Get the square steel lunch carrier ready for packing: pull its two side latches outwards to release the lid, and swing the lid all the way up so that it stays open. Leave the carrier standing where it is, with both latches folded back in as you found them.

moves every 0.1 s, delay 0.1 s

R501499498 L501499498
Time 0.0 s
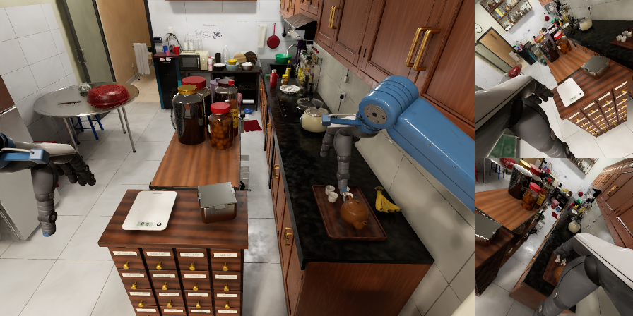C534 R572607406500600500502500600136t521485675i530648677m506649678r482650673l460647646e645599306 L404605365500600499498499400136t521515675i530352677m506351678r482350673l460353646e337604268

Lt510495502i500495498m500499500
Lt552463501i502479490m500487498r500495499l500499499
Lt581420481i505460476m500467493r498483494l496494496
Lt567387452i507453466m500452483r495459479l491485490
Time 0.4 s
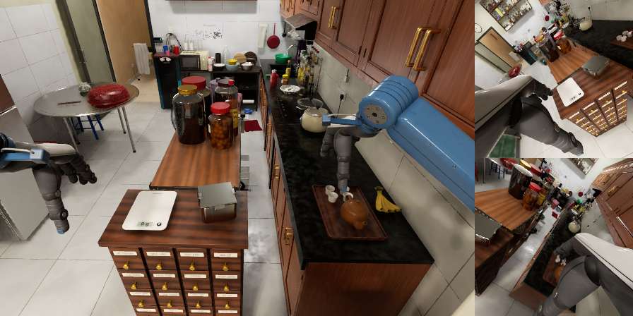C534 R572607406500600500502500600136t521485675i530648677m506649678r482650673l460647646e645599306 L404605365500600499498499400130t561492678i531340672m506341677r482346672l460354646e337604268

Lt509383435i506468474m501452472r494456472l486474478
Lt471419451m501475482r496475482l487478479
Lt474465480i501493493m500487487r498488488l493489488
Lt488492497i501495495m500497497r499495495
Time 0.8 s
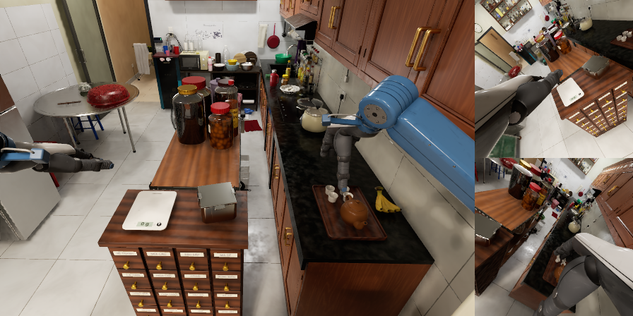C534 R572607406500600500502500600136t521485675i530648677m506649678r482650673l460647646e645599306 L404605365500600499499499400041t588359609i537304647m506289651r476301645l446331629e337604268

Lt494505509i502507506m500540525r500514511l499501500
Lt488517519i504519516m501620522r504578531l503534518
Lt478525522i502538525m501647461r509636494l516593507
Lt468524514i501530518m501598418r509618431l523608458
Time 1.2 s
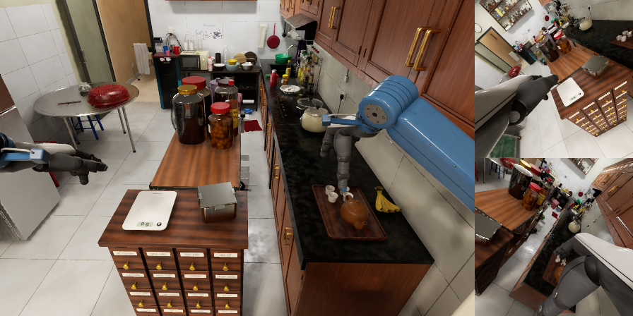C534 R572607406500600500502500600136t521485675i530648677m506649678r482650673l460647646e645599306 L404605365500600499498499400000t574368625i541316657m507382677r479357671l449358645e337604268

Lt477515507i500518509r505557416l514566429
Lt489502496i500507503l509516452
Lt499503500m500500491l503499486
Lt501503501m500499493r500500496l501498494
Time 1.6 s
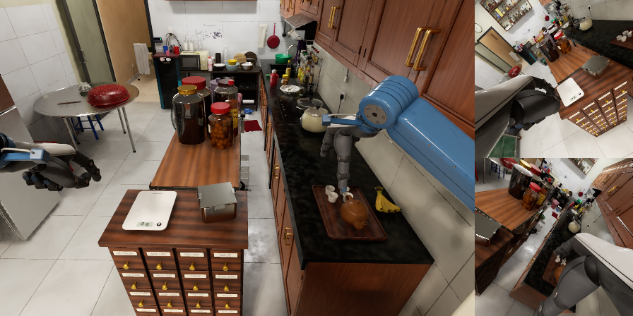C534 R572607406500600500502500600136t521485675i530648677m506649678r482650673l460647646e645599306 L404605365500600499498499400000t546385632i541343672m508444597r486447586l468448583e337604268

Rt510505502i500505498m500501500 Ll500498496
Rt552537501i502521490m500513498r500506498l500501499 Lt500502501l500500497
Rt581580481i505540476m500532493r498517494l496506496 Lt499501500l500500499
Rt567613452i507547466m500548483r495541479l491515490
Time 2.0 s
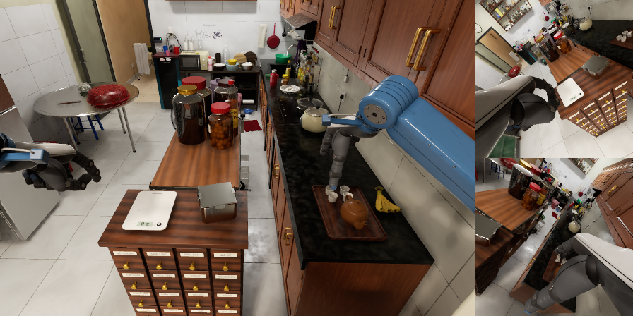C534 R572607406500600500502500600131t560508678i531660672m506659677r482654671l460646646e645599306 L404605365500600499498499400000t547389634i541344672m508443591r486447583l469447578e337604268

Rt509617435i506532474m501549472r494540477l485526478
Rt472581451m501525482r495531476l487522479
Rt474535479i501507493m500513488r498513488l493511488
Rt488509496i501505495m500502498l497505494
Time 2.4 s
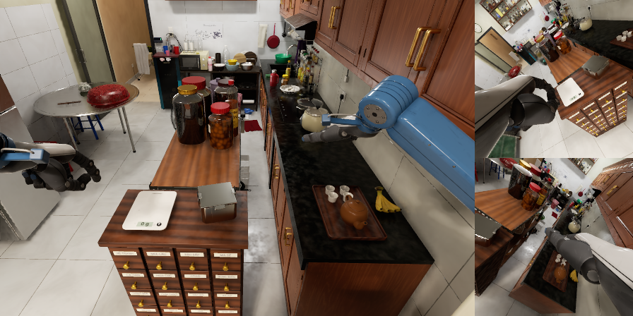C534 R572607406500600500502500600041t589641609i537696647m506711651r475701643l446669628e645599306 L404605365500600499498499400000t546389634i541344672m508443591r486447583l468447578e337604268

Rt495494510i502493506m500459525r501483515l499499501
Rt488483519i503480517m501379521r505414531l503465519
Rt477475522i504472520m501354459r509361489l516405509
Rt468476514i502471518m501403418r509383426l523392459
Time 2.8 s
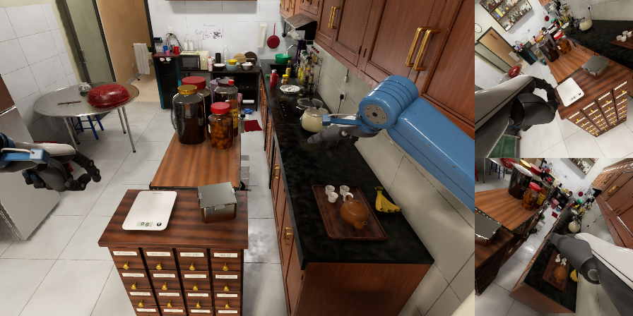C534 R572607406500600500502500600000t574631625i540684657m507617677r479638672l448643645e645599306 L404605365500600499498499400000t546389634i541344672m508443591r486447583l468447578e337604268

Rt477488505i500480510r504449416l516434430
Rt490493501i499488506l509483452
Rt499496501m500500491l503500485
Rm500501493r500501497l501501497
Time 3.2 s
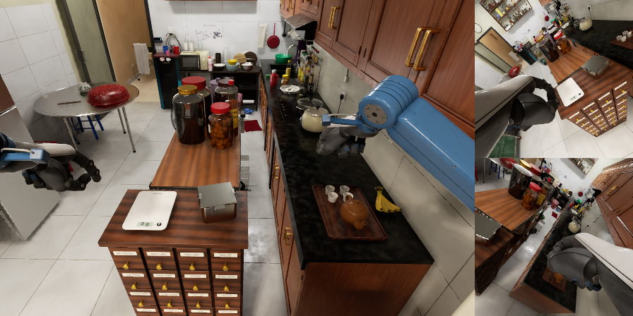C534 R572607406500600500502500600000t547614633i541658672m507556597r486553585l468551583e645599306 L404605365500600499498499400000t546389634i541344672m508443591r486447583l468447578e337604268

R497499501500499500500t500498501i500499500l501501497 L505499503
R490499503500497500500t499499500m500501498 L511499509501501500500
R479500508500493500500l500501497 L520501520501502500500
R469501513500490500500 L529503530502503500500
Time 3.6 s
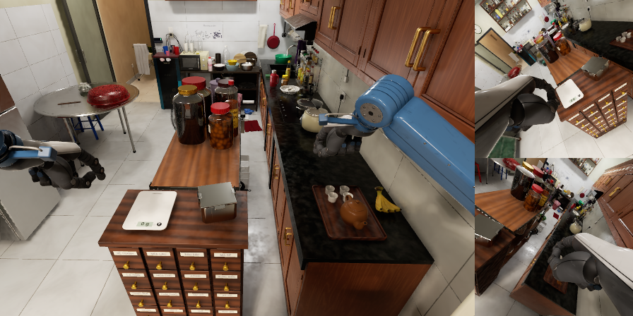C534 R569607407500600500499500600000t547611634i541656672m507557591r486554583l469552580e644599308 L407605368500600500497500400000t546389634i541344672m508443591r486447583l468447578e339604271

R462503517500489500500l500501498 L536505537503503500500
R459505519500488501500 L539507539503503500500
R459508518500487501500 L539510538503503500500
R460509517500487500500 L539512537504504499500
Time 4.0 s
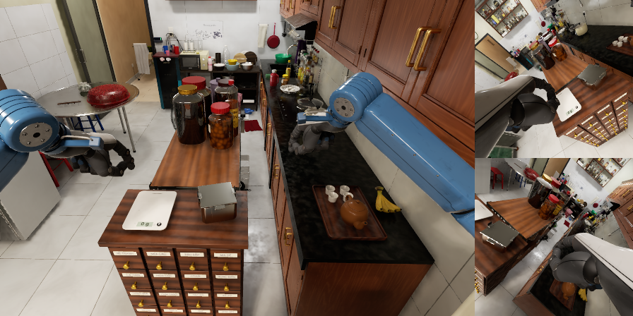C534 R551610415501600498479502598000t546611634i541656672m507557591r486554583l469553577e630600318 L424609386499600501492501400000t546389634i541344672m508443591r486447583l468447578e354611292

R460512516500488500500 L539516536504504499500
R460516516501488501500 L537519535504503499500
R462520517501488501500 L536524535505503499500
R464525518501488501500 L534528534505503499500
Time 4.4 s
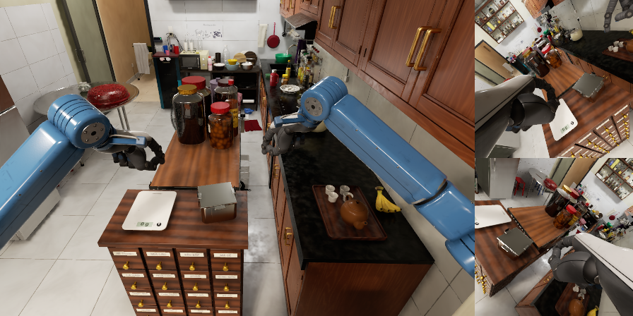C534 R536616422502600497463504593000t546611634i541656672m507557591r486554583l469553577e621600324 L437616400500600504488504401000t546389634i541344672m508443591r486447583l468447578e364615301

R466530517501489501500e472507511 L532534532504503499500
R468535516501490501500e473508508 L530538530504503499500
R472538514502491501500 L527542526504502499500
R475542511502492501500 L524545523504502499500
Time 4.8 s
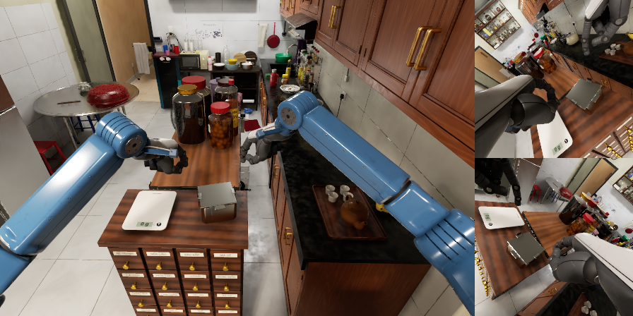C534 R520632431502600496447505585000t546611634i541656672m507557591r486554583l469553577e606604329 L452634416501600507482507402000t546389634i541344672m508443591r486447583l468447578e378623307

R479545508502494501500 L520547518
R482545507502495501500 L517548514503501499500
R488540505 L512542510
R493530502501499501500 L508532506
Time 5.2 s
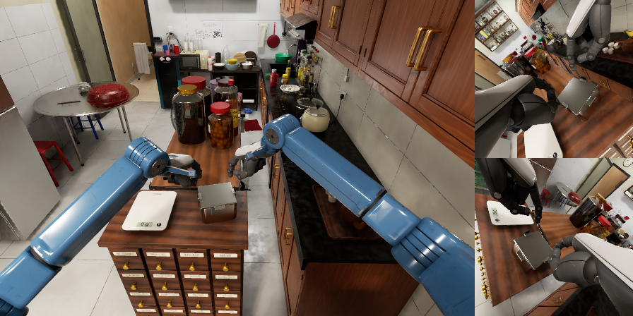C534 R512649435503600496441505580000t546611634i541656672m507557591r486554583l469553577e599609329 L458651422501600508480508402000t546389634i541344672m508443591r486447583l468447578e383628307

R497517500 L503518502
L502507499
R501499498502500500500
R502498498
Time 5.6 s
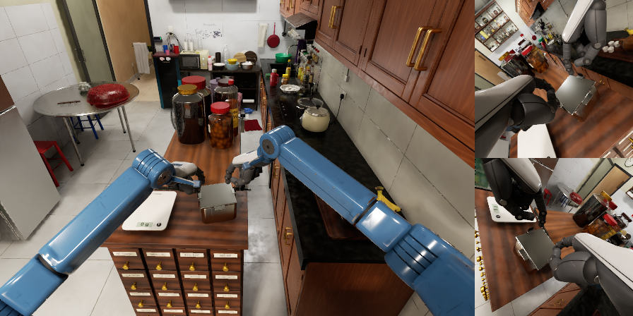C534 R510655435502600496440504580000t546611634i541656672m507557591r486554583l469553577e596612328 L460658424502600509481509402000t546389634i541344672m508443591r486447583l468447578e386632305

L500500498501500500500
hold
hold
R501498498
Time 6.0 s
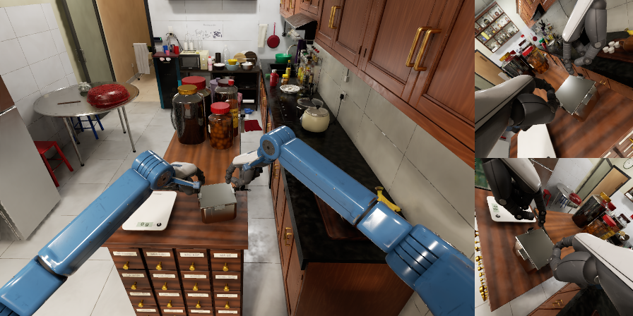C534 R511655436502600497440504580000t546611634i541656672m507557591r486554583l469553577e597613328 L459659424502599510481510402000t546389634i541344672m508443591r486447583l468447578e386632304

hold
hold
hold
R501503497 L502507497
R502509497 L502516496
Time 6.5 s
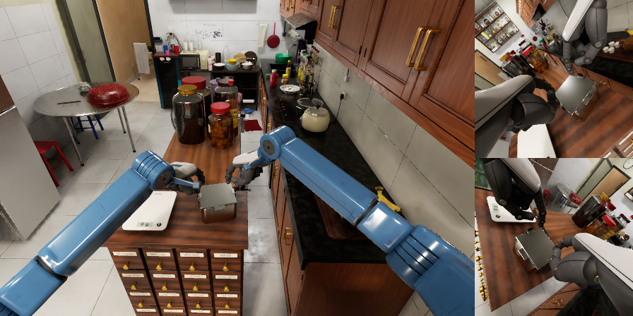C534 R511655435502600497440503580000t546611634i541656672m507557591r486554583l469553577e597613328 L460659424502599510481510402000t546389634i541344672m508443591r486447583l468447578e386633304

R504517497 L501525495
R506521498 L499525496
R509517499 L494520495
R513508501 L490509495
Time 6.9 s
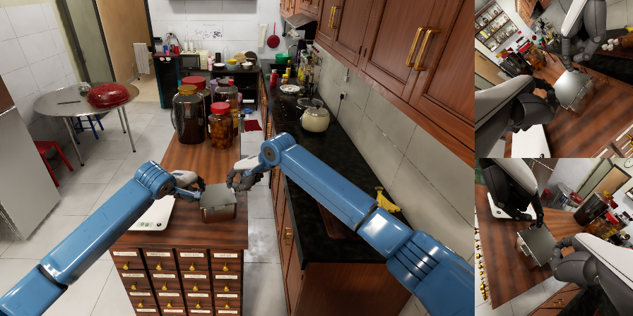C534 R512663435502600497440504580000t546611634i541656672m507557591r486554583l469553577e598616326 L459669423502600510481510402000t546389634i541344672m508443591r486447583l468447578e385636300

R515502502 L486502495
R516500501 L486500495
R519500502500500500500 L483500495
R520502503 L482501495i499501501
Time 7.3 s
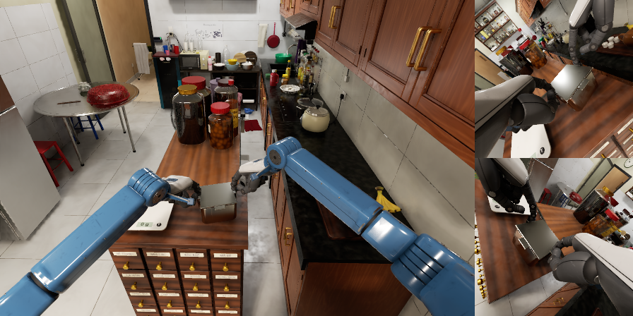C534 R517664436502600497440503580000t546611634i542657672m507557591r486554583l469553577e600616325 L454671422502599510480510402000t546389634i541343672m508443591r486447583l468447578e382636297

R518504503 L483504495
R515505502e502497502 L486505496
R509503500 L493504496
L498500498
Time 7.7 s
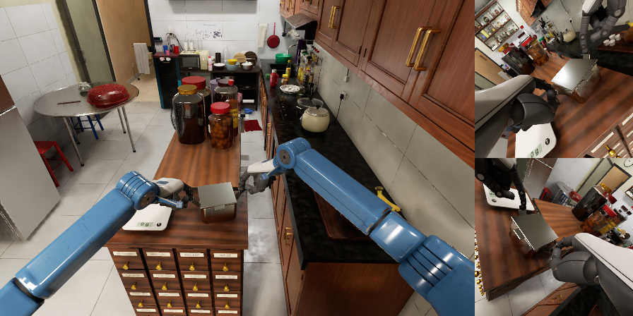C534 R525666438502600497440504580000t546611634i541657672m507557591r486554583l469553577e604615324 L446673420502599510480510402000t546389634i541344673m508443591r486447583l468447578e377636293

hold
hold
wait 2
L501498498e502497505
L501497497
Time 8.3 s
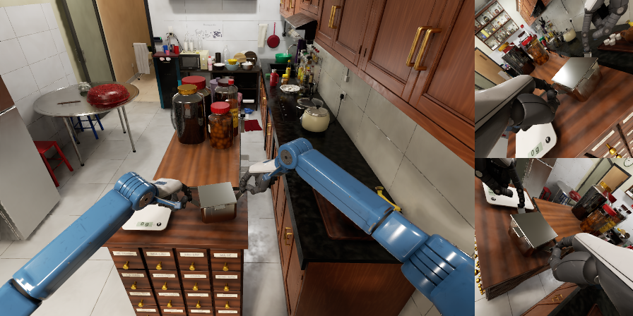C534 R525666438502600497440504580000t546611634i541656672m507557591r486554583l469553577e604615324 L446673420502599510481510402000t546389634i540344673m508443591r486447583l468447578e377636293

hold
R501499497
hold
hold
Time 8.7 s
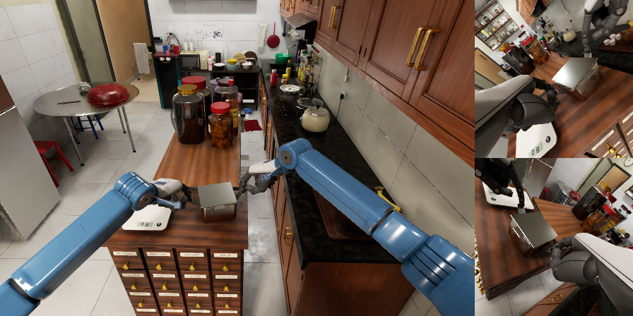C534 R525666438502600497440504580000t546611634i541656672m507557591r486554583l469553577e604615324 L446672420502599510481510402000t546389634i540344673m508443591r486447583l468447578e376635293

L504497490502500500500
L507497481505499499500
L511504469510498498500
L517514461514497497500
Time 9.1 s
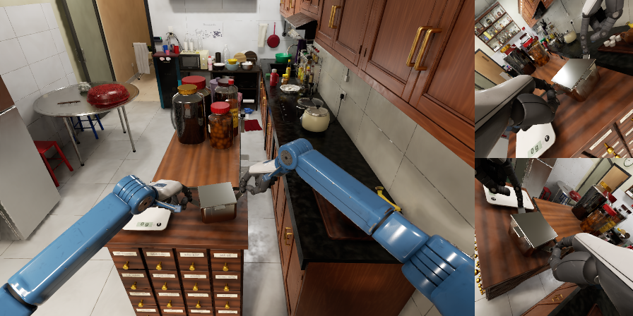C534 R525667438502600497440504580000t546611634i541656672m507557591r486554583l469553577e604615323 L448672415503599515482515403000t546389634i540344673m508443591r486447583l468447578e374639285

R500498498 L524525460517497497500
L532533466518497498500
L540537477516498498500
R502500500 L545535488514498498500
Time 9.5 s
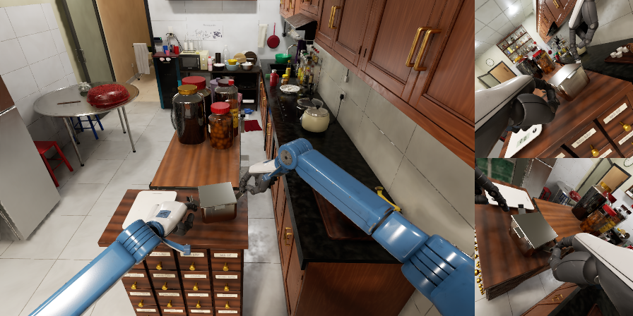C534 R525666438502600497440503580000t546611634i541656672m507557591r486554583l469553577e604615325 L457680403506593536486536408000t546389634i540344673m508443591r486447583l468447577e378651269

L543528501511498499500e551530484
L538520509508498500500
L527509515
L518501514
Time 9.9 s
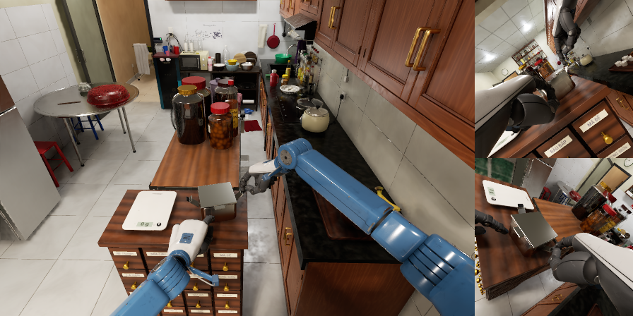C534 R525667439502600497440504580000t546611634i541656672m507557591r486554583l469553577e603615325 L473692403506586550489550414000t546389634i540344673m508443591r486447583l468447577e397664260

L507491512
L502486507
L500480503
L500476500
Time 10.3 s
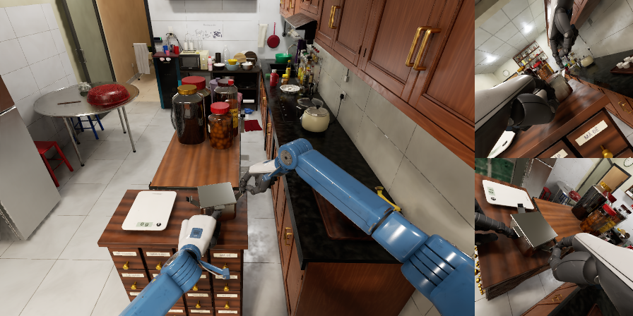C534 R525667438502600497440503580000t546611634i541656672m507557591r486554583l469553577e604615324 L478691409506586551489551415000t546389634i540344673m508443591r486447583l468447577e402664264

L499470501e493493516
L499465504i501499499e492490521
L498460510
L497458515499500500500
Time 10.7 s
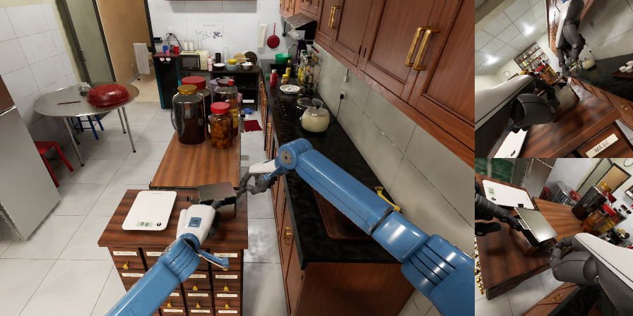C534 R525666438502600497440503580000t546611634i541656672m507557591r486554583l469553577e603615325 L478677411506586551489552415000t546389634i541345673m508443591r486447583l468447577e399661271

L494456522497501500500
L493455528494501501500
L492457534491500501500
L492461537490500501500
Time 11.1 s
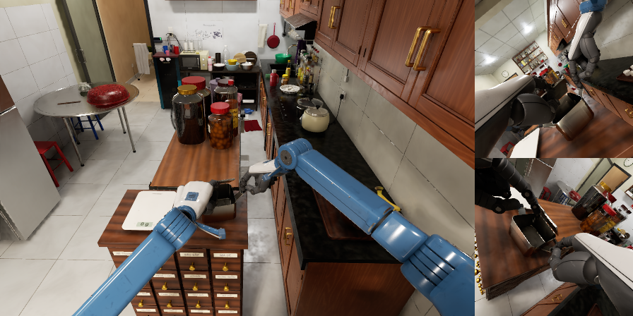C534 R525666438502600497440503580000t546611634i541656672m507557591r486554583l469553577e603615325 L476662419506588547489548413000t546389634i541344672m508443591r486447583l468447577e398655283

L491467538490500501500i499499500e506464555
L491473538490500501500
L492481533491500501500
L493487526494500501500
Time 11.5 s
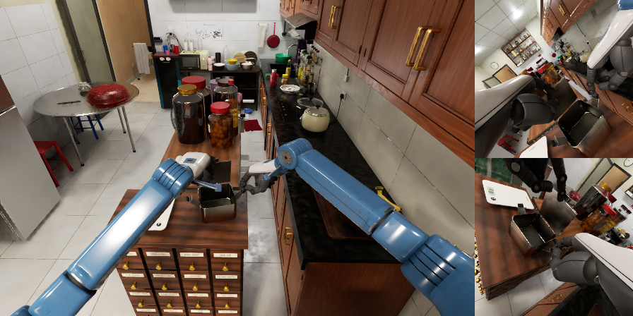C534 R525666438502600497440503580000t546611634i541656672m507557591r486554583l469553577e604615324 L472649435504594533488533407000t546389634i541344672m508443591r486447583l468447577e400640305

L494493519497500500500
L496496515498500500500
L497499510i500501500
L498500508
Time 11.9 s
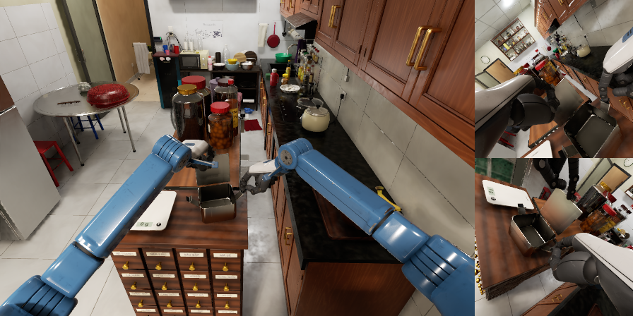C534 R525666438502600497440503580000t546611634i541656672m507557591r486554583l469553577e604615324 L469646445503597525488526404000t546389634i541343672m508443591r486447583l468447577e403633314

hold
hold
hold
hold
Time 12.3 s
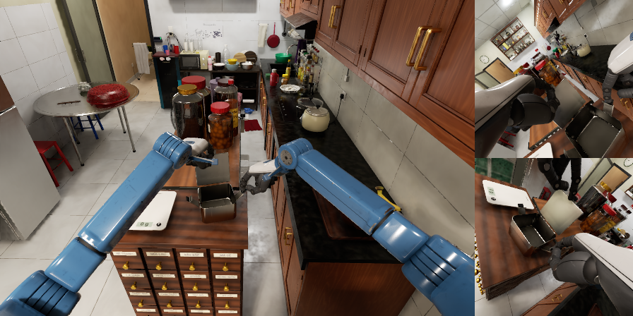C534 R525666438502600497440504580000t546611634i541656672m507557591r486554583l469553577e604615324 L469646447503597525488526404000t546389634i540344672m508443591r486447583l468447577e404632315

hold
hold
L499499499
hold
hold
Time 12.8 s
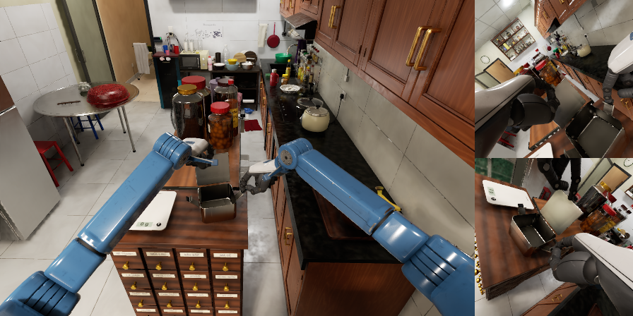C534 R525666438502600497440504580000t546611634i541656672m507557591r486554583l469553577e604615324 L469646447503597526488526404000t546389634i541344672m508443591r486447583l468447577e404632315

hold
R500497498 L497498489499500500500
R500496498 L492498479498501500500
R501493498 L483501468497501500500
R501490498 L475505461496502501500
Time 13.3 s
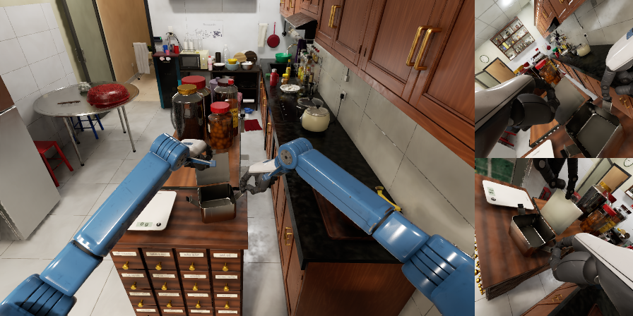C534 R525666437502600497440503580000t546611634i541656672m507557591r486554583l469553577e604615323 L467646443503597525487525404000t546389634i541344672m508443591r486447583l468447577e401633313

R503489499 L467512461494503501500
R505491500 L463520465493503501500
R510495502 L461528471493502500500e469500476
R514498503 L463533475494502500500
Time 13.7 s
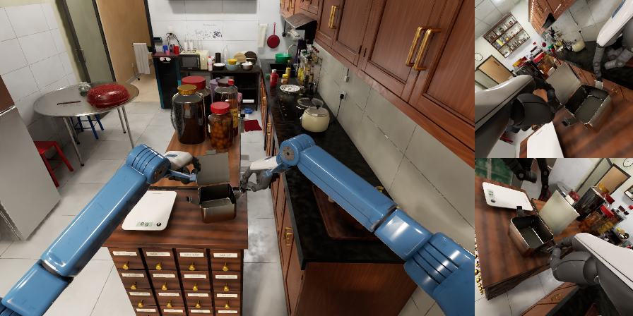C534 R526662438502600497440503580000t546611634i541656672m507557591r486554583l469553577e605614325 L455651428502598519484519403000t546389634i541344672m508443591r486447583l468447577e388636302

R517503503 L466536479494502501500
R516508501 L472538483495502501500
R511516500 L482538490
R503520499 L494535495498500500500
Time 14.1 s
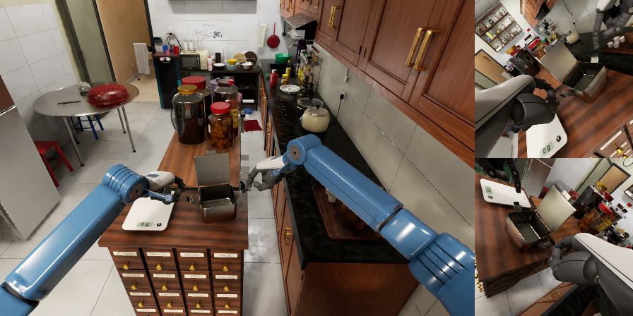C534 R532664440502600497440504580000t546611634i541656672m507557591r486554583l469553577e608614323 L440666419502599512481512403000t546389634i541344672m508443591r486447583l468447577e377638290

R494516497 L506523499
R489506496 L513509501
R485494495 L517494502
R483486493 L519485502
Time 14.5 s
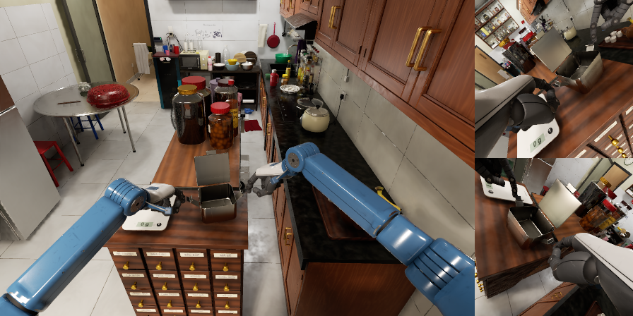C534 R531671439502600497440504580000t546611634i541656672m507557591r486554583l469553577e605617323 L441677418502600510481510402000t546389634i541344672m508443591r486447583l468447577e378641288

R482485493 L519485502
R483490494 L518490502i501499500
R486495495 L516495501
R489498496 L512498501
